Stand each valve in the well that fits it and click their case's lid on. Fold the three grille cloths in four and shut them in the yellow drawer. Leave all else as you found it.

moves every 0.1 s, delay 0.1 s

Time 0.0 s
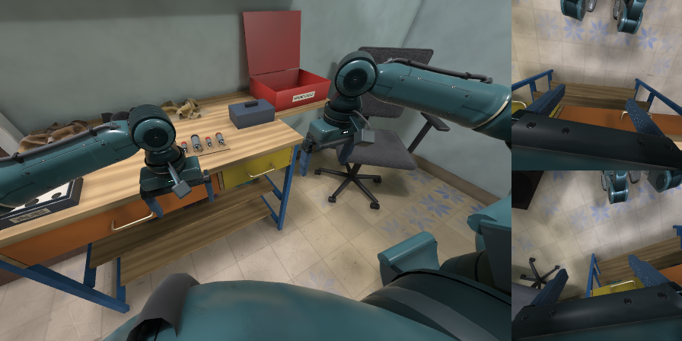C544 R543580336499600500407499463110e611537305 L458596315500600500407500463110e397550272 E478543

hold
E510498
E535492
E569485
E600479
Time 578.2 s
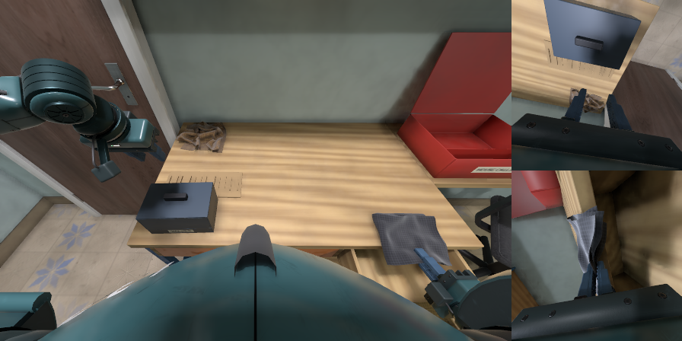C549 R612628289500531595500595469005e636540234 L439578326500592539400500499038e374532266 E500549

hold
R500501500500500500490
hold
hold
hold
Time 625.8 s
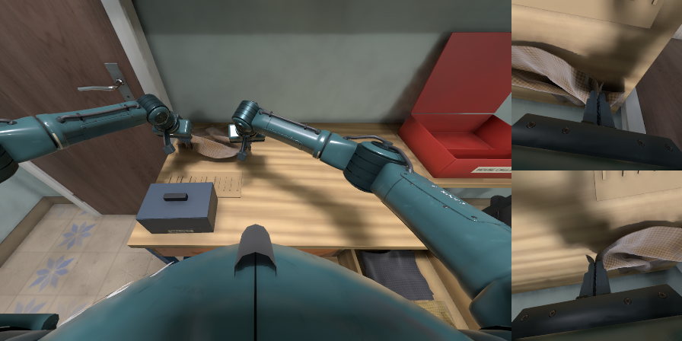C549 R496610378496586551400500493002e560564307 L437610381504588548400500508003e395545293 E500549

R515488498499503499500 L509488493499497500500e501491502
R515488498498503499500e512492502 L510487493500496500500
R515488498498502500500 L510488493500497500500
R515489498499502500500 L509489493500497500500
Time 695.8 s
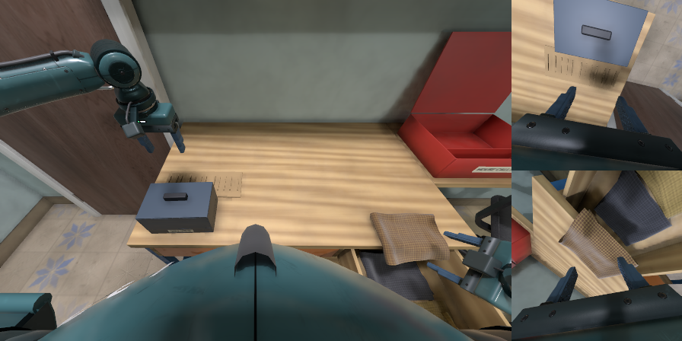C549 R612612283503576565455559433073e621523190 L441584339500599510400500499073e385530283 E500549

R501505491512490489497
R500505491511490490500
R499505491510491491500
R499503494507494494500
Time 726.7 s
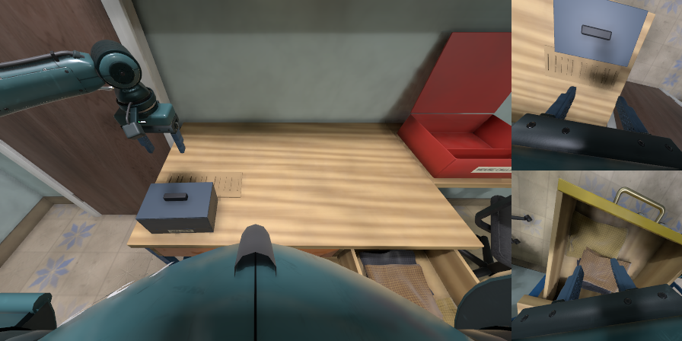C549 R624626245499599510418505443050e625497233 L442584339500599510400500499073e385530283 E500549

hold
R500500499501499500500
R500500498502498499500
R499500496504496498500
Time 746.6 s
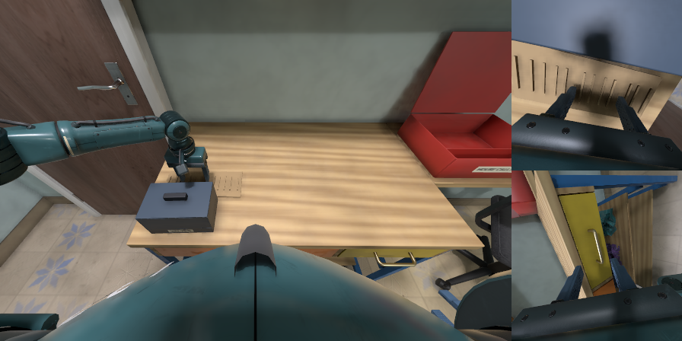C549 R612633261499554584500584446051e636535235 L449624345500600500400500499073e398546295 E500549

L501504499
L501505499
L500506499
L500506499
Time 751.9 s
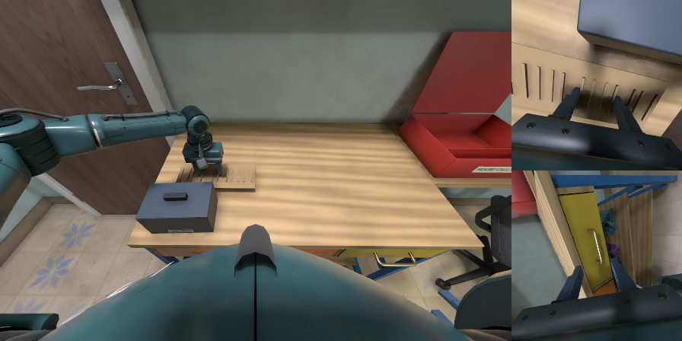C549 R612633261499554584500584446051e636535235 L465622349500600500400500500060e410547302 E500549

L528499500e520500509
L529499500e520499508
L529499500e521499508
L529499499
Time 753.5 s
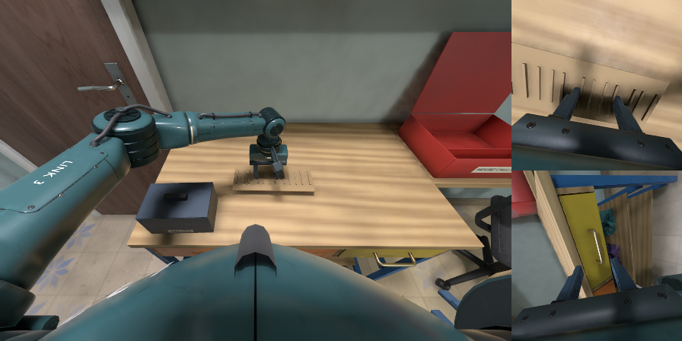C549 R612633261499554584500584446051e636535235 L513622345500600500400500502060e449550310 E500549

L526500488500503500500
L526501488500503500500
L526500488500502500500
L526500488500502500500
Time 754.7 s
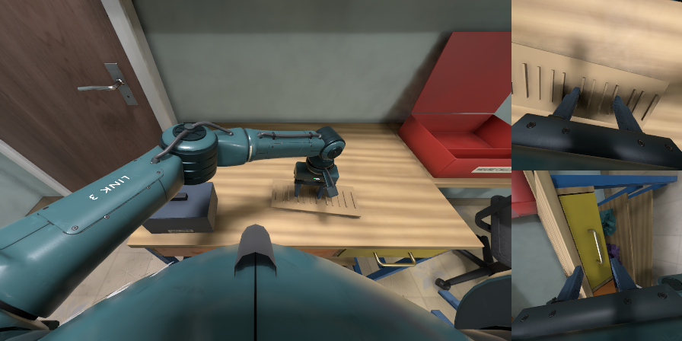C549 R612633261499554584500584446051e636535235 L545625328500600500401500510060e476553302 E500549

L509503493
L504502496
hold
hold
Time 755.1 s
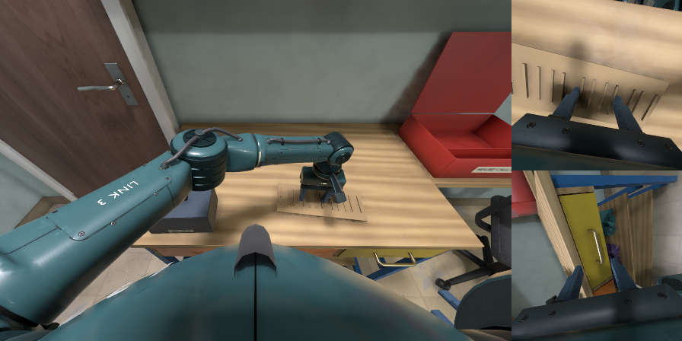C549 R612633261499554584500584446051e636535235 L547626326500600500401500510060e478554301 E500549

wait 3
L500501501
L500503500
L501504500
L501503500
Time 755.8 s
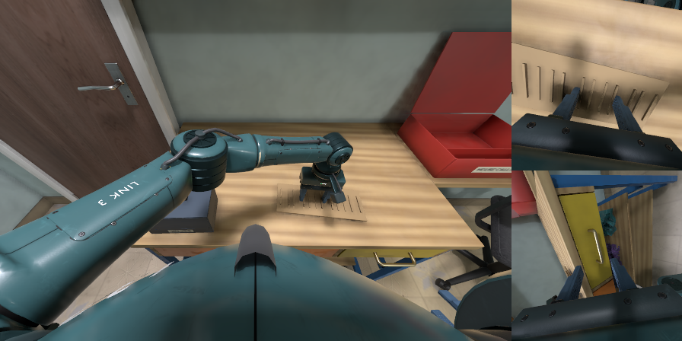C549 R612633261499554584500584446051e636535235 L547627326500600500401500510060e478555301 E500549

L500503500
L500503499
L500502500
L500501500
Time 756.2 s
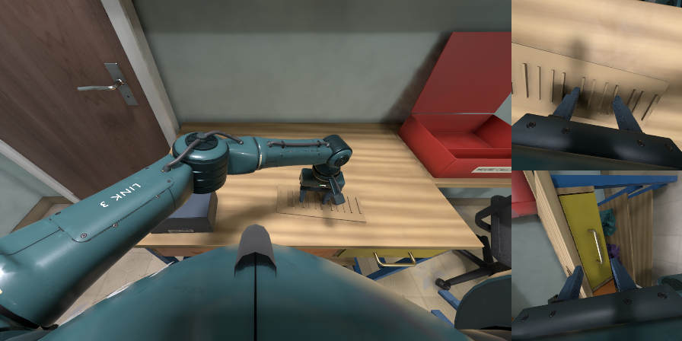C549 R612633261499554584500584446051e636535235 L547628326500600500401500510060e479555301 E500549

hold
hold
L500501500500500500512
hold
hold
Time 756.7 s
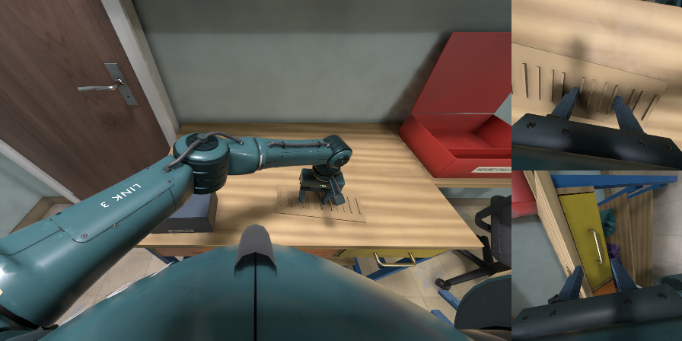C549 R612633261499554584500584446051e636535235 L547628327500600500401500510072e479555301 E500549

hold
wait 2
L500498500
L500495500
L499488499
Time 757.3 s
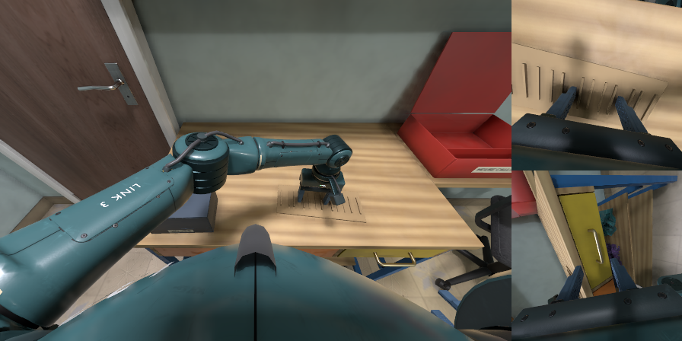C549 R612633261499554584500584446051e636535235 L547627326500600500401500510072e478555301 E500549

L497480498
L492473497502500500500
L488469495503500500500e479477513
L482467492504500499500e472476514
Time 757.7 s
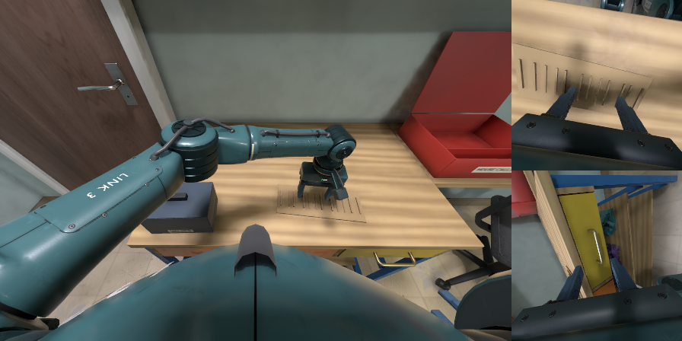C549 R612633261499554584500584446051e636535235 L544616325500600503401500511072e472548305 E500549

L478467490505499500503e469478512
L476468489506499500500e470478510
L476470488505500500500e471478508
L474471487505500500500e470479506
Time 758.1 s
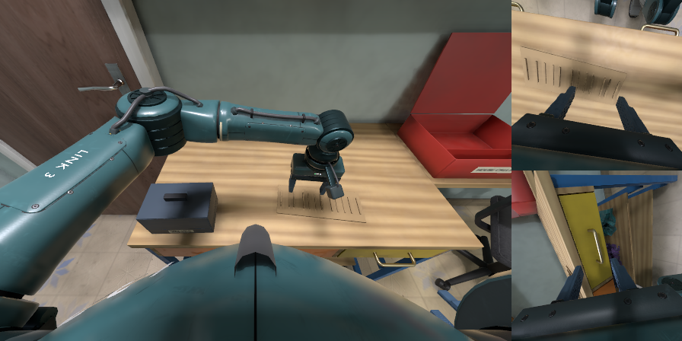C549 R612633261499554584500584446051e636535235 L534603320501599511400500510075e459539310 E500549

L472473486505499500500e470481504
L470476485505499499500e470480502
L469479484505500500503e471482500
L468480483505500500500
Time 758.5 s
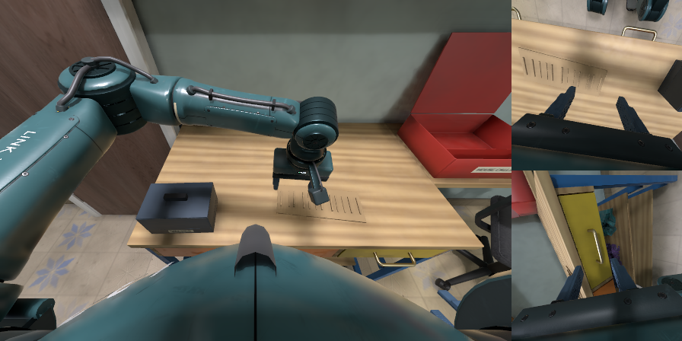C549 R612633261499554584500584446051e636535235 L521592314502598520400500509078e446530311 E500549

L467481482505500500500
L467481482505500500500
L467482483505500500500
L468482483505500500500
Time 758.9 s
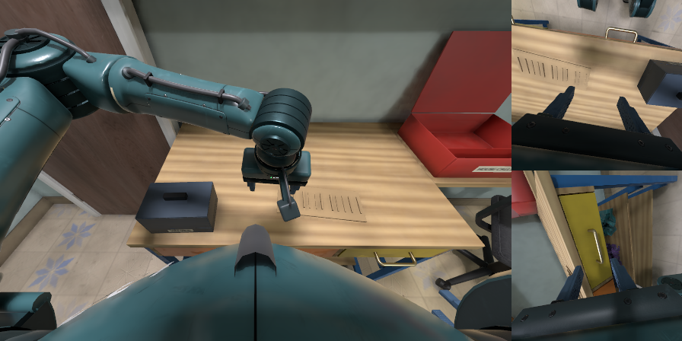C549 R611632263498554584501584446051e635534237 L506582308503596528400501509078e431523310 E500549

L470483484504500500503
L475486487503500501500
L481489490503499501500
L488493493
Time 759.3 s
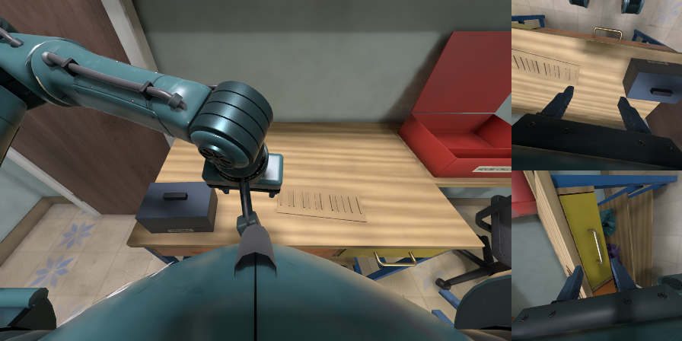C549 R611632263498554584501584446051e635534237 L495576302503594534400500509081e422518307 E500549

L494496497501500500500
L498499499
hold
hold
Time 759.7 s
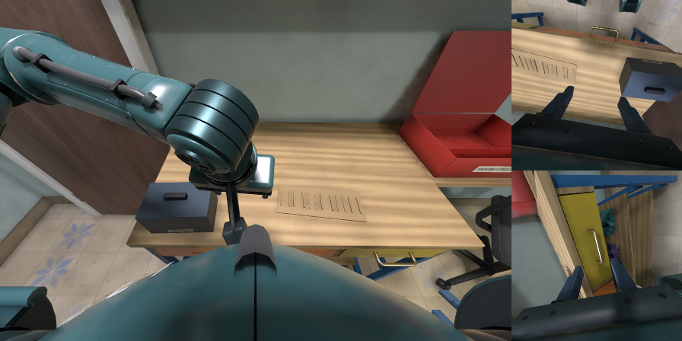C549 R611632263498554584501584446051e635534237 L493575301503594535400500509081e421518307 E500549

L500500500
hold
hold
hold
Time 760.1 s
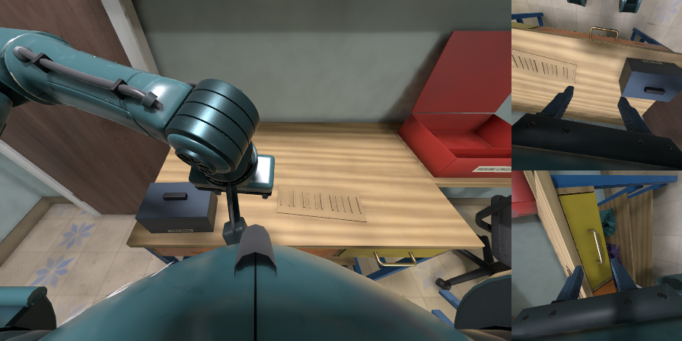C549 R610632263498554584501584446051e635534237 L493575301503594534400500509081e421518307 E500549

hold
hold
hold
hold
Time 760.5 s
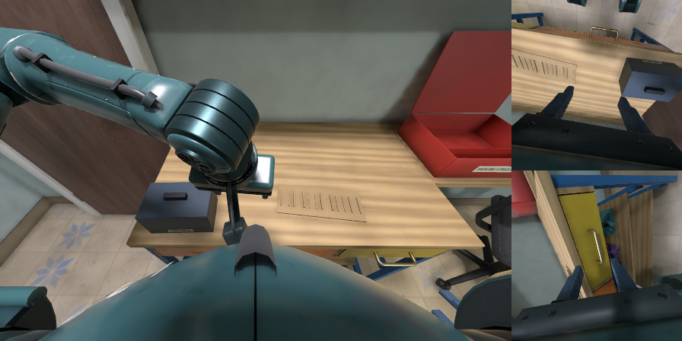C549 R610632263498554584501584446051e635534237 L493575301503594534400500509081e421517307 E500549

done
